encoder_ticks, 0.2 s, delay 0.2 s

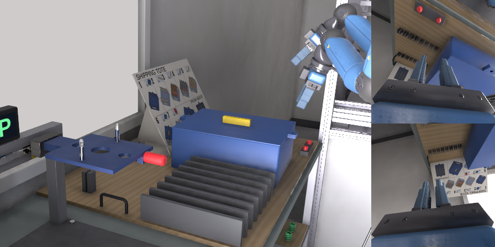R joints 6 6 120 15 -88 -19, 568 -213 317, 62 19 -76, -29 96 0, 16. L joints -45 13 96 -15 -95 73, 463 -81 205, 35 3 -94, -49 86 -16, 32. Torso joints 825. Base. Camera -178 1218 549, 63 -71 -30, -74 -67 3
2122,2112,3416,2218,1049,1832,16,1539,2196,3143,1872,963,2876,32,825,0,0,2048

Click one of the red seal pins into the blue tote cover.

2120,2111,3415,2218,1050,1832,16,1459,2247,2853,1802,1126,2879,32,825,0,0,2048
